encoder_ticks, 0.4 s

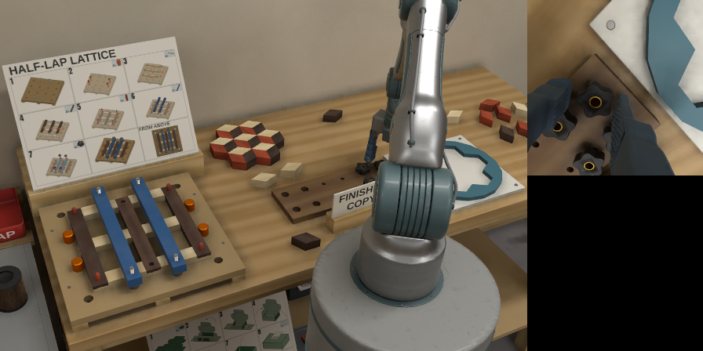R joints 34 49 102 0 29 -154, 488 -305 42, 0 0 -100, -86 -52 0, 48. Torso joints 298. Base. Camera -655 604 1077, 72 -34 -60, -41 -91 2
2430,2603,3214,2043,2374,291,48,298,0,0,2048

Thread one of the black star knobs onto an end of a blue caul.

2427,2611,3210,2043,2368,294,48,298,0,0,2048
